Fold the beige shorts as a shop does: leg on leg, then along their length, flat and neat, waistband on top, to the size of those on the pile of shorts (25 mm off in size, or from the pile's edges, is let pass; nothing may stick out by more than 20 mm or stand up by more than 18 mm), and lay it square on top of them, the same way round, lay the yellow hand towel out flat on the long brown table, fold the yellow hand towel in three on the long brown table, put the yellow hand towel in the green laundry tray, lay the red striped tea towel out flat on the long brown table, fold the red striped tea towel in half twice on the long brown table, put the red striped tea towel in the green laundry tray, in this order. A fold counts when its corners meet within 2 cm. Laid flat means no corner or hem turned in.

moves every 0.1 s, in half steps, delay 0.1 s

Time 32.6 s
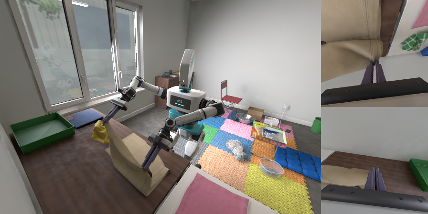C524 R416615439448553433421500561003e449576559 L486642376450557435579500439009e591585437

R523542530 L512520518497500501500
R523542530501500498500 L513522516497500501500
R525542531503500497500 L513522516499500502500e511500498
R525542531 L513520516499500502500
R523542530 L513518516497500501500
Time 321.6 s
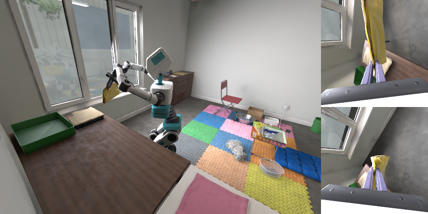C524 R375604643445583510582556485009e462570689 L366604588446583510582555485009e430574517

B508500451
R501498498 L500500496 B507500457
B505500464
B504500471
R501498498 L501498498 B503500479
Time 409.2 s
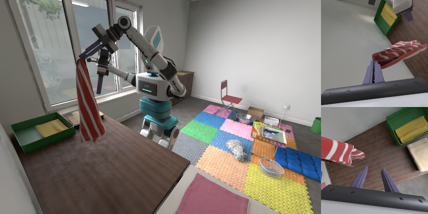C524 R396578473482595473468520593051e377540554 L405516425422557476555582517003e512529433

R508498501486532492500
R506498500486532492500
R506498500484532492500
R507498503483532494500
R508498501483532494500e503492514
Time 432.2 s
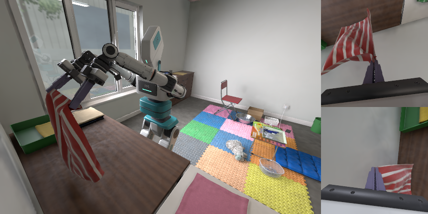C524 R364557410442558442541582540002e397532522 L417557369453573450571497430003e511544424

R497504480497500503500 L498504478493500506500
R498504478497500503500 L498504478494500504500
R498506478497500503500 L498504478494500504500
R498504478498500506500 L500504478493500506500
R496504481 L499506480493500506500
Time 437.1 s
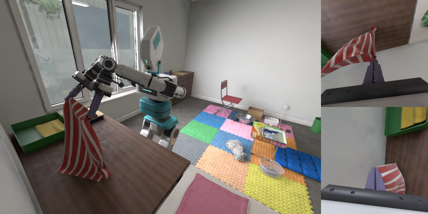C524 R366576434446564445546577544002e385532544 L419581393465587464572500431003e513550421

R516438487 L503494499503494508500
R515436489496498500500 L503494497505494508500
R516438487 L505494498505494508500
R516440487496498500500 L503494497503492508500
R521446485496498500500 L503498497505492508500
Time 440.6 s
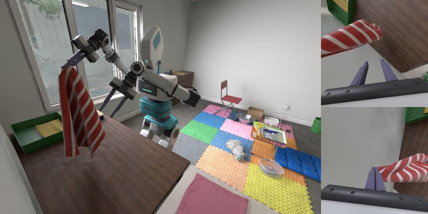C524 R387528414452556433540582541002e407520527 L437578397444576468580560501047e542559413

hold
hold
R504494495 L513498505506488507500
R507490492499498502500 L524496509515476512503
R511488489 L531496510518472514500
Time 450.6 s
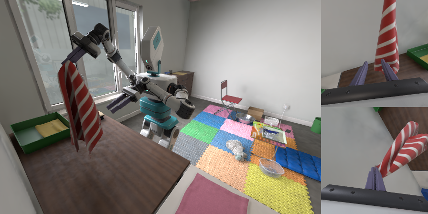C524 R389525414452560437582557492002e413519522 L434582417431542441435500576050e537575411

R495500507486520480500
R497500503486520482500
R499500502485522483500
R500500500485522483500
R500500500487520484500
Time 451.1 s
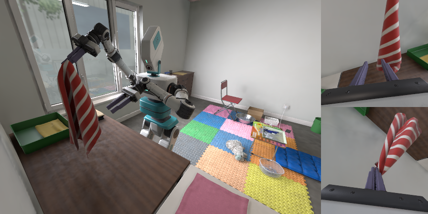C524 R388525415450561438587539469002e413519523 L434582417431542441435500576050e537575411

R497500501485520483500
R499500502486522482500
R499500502486522482500
R500500500485520483500
R497500501485520483500
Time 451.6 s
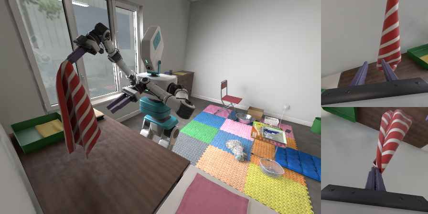C524 R388525415448561440583519448002e414519522 L434582417431542441435500576050e536575411

R497498501486520482500
R500498500486520482500
R500500500485522483500
R499500502485522483500
R499500502485520483500
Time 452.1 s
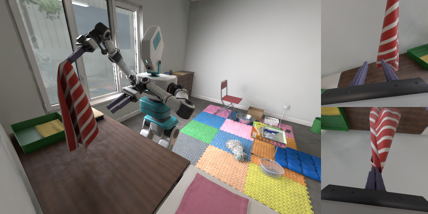C524 R388525416447561442572497431002e416519521 L434582417431542441435500576050e537575411

R500500500484520481500
R500500500484520481500
R502500501483518483500
R500500500483518483500
R500500500484520481500
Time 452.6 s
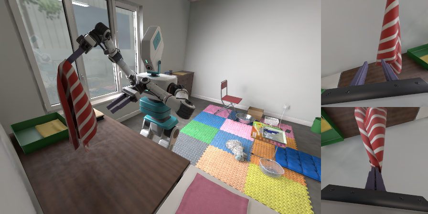C524 R388525416446561442556474421002e416519520 L434582417431542441435500576050e537575411

R500500500484520481500
R500500500483520483500
R500498500483520483500
R500500500483518483500
R500500500489510489500
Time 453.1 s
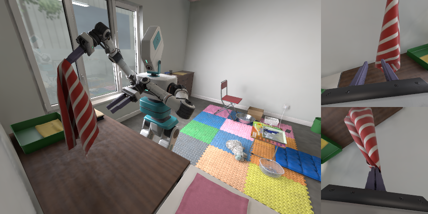C524 R388525416446562442534453418002e417519520 L434582417431542441435500576050e537575411

hold
hold
hold
hold
hold
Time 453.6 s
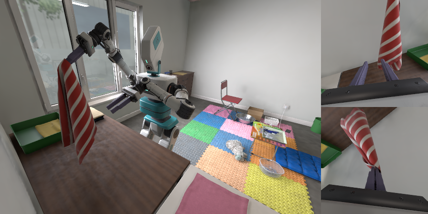C524 R388525416447561442530450419002e416519521 L434582417431542441435500576050e537575411

hold
hold
hold
hold
hold
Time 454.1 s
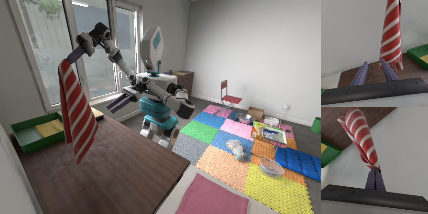C524 R387525416447561442530450419002e416519520 L434582417431542441435500576050e537575411

hold
hold
hold
hold
hold
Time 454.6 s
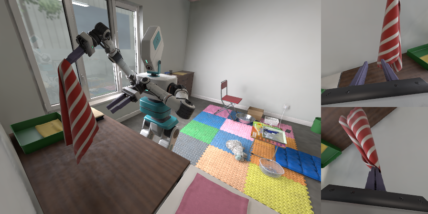C524 R388525416447561442530450419002e416519520 L434582417431542441435500576050e537575411

hold
hold
hold
hold
hold
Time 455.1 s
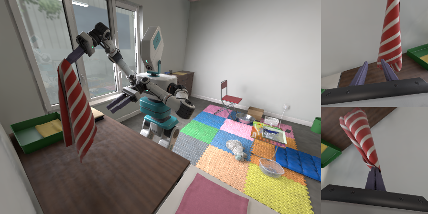C524 R388525416447561442530450419002e416519520 L434582417431542441435500576050e537575411

hold
hold
hold
hold
hold
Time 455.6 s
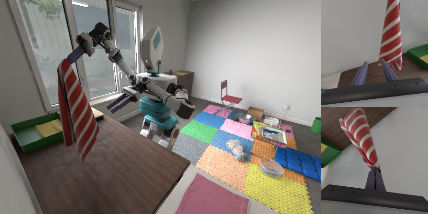C524 R388525416447561442530450419002e416519520 L434582417431542441435500576050e537575411

hold
hold
hold
hold
hold
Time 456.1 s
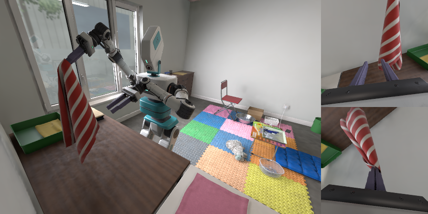C524 R387525416447561442530450419002e416519520 L434582417431542441435500576050e537575411

hold
hold
hold
hold
hold
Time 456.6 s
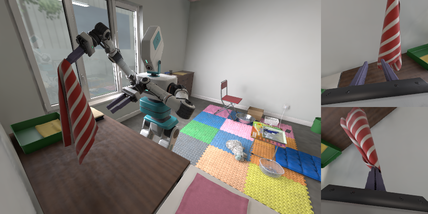C524 R387525416447561442530450419002e416519520 L434582417431542441435500576050e537575411

hold
hold
hold
hold
hold
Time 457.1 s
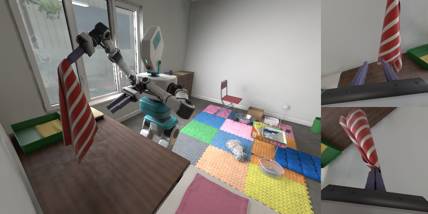C524 R387525416447561442530450419002e416519520 L434582417431542441435500576050e537575411

hold
hold
hold
hold
hold
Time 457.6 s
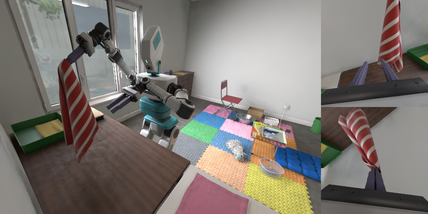C524 R387525416447561442530450419002e416519520 L434582417431542441435500576050e537575411

hold
R500500500502500501500
R501500498507492509500
R501500498512482518500
R501498498515478521500
R501496498517478522500
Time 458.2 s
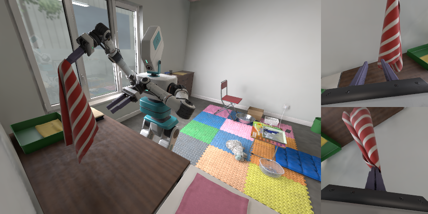C524 R388525415446561442541458419002e416519521 L434582417431542441435500576050e537575411

R501498498517478522500
R501500498517478522500
R499498497517478522500
R499498497515480521500e502494505
R501500498515480521500
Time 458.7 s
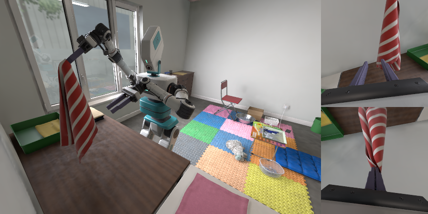C524 R388524415446560440564483425002e415519521 L434582417431542441435500576050e537575411

R501498498517478522500
R501498498517478522500
R501500498517478522500
R501498498515478523500
R501498498515478521500
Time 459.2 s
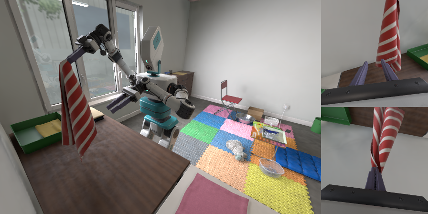C524 R388524414446558439579509439002e415518522 L434582417431542441435500576050e537575411

R501498496517480522500
R501500496515482523500
R502500494515482523500
R501498496515480523500
R503498497515480523500
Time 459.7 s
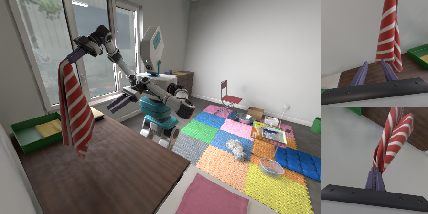C524 R388524413446556437584535458002e414518523 L434582417431542441435500576050e537575411

R503498497515482523500
R503498497515482523500
R501500496515480523500
R501498496515480523500
R503498497515482521500
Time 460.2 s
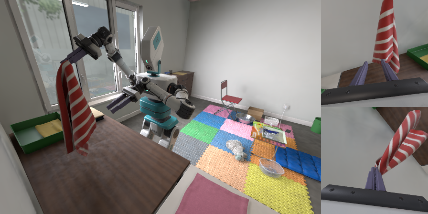C524 R389524412446553435579558481002e413518524 L434582417431542441435500576050e537575411

R503498497515482521500
R504500495515482523500
R501500496515482523500
R501498496515480523500
R501498496515480523500
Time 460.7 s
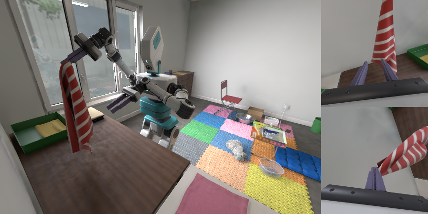C524 R390523411446551433566575503002e412518524 L434582417431542441435500576050e537575411

R501500496514482520500
R501500498508490512500
hold
hold
hold
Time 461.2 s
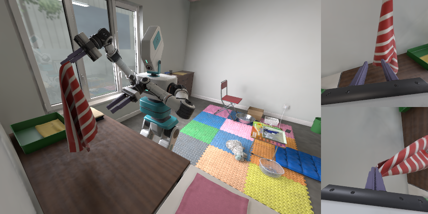C524 R390523411447550431556581516002e411519525 L434582417431542441435500576050e537575411

hold
hold
R503498499506492513500
R503498497512486524500
R503498497513484527500
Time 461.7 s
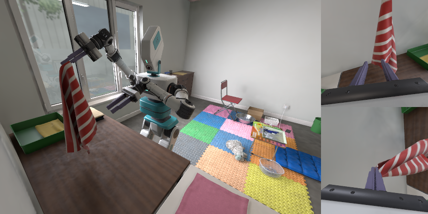C524 R390523410447549431550584521002e411518525 L434582417431542441435500576050e537575411

R503500497514484525500
R501500496514484525500
R501498496513484527500
R503498497513484527500
R503500497513486527500
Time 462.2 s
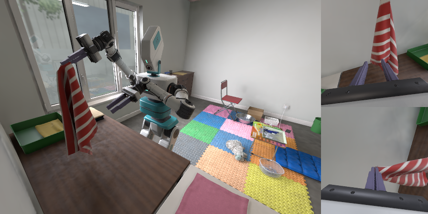C524 R391523409446544429523590538002e411518526 L434582417431542441435500576050e537575411

R501500496514486525500
R502500494514484525500
R501498496514484525500
R501498498513484527500
R503498497513484527500
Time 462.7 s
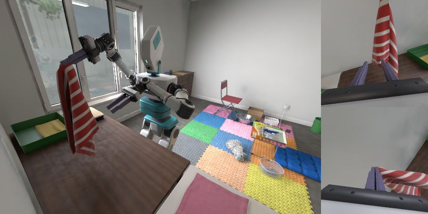C524 R391523408446541427495586551002e410518527 L434582417431542441435500576050e537575411

R504498495513484527500
R504498495514484525500
R503500497514484525500e501494509
R503500499513486527500
R503498499513488528500
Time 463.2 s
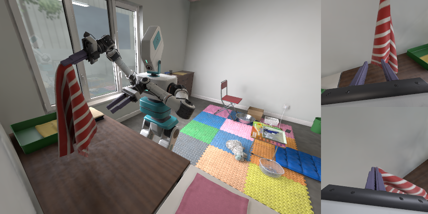C524 R392522407447537424466573559002e409517529 L434582417431542441435500576050e537575411

R503500497514488529500
R501500498514488529500
R503500499514488529500
R503500499514488529500
R503500497514488529500
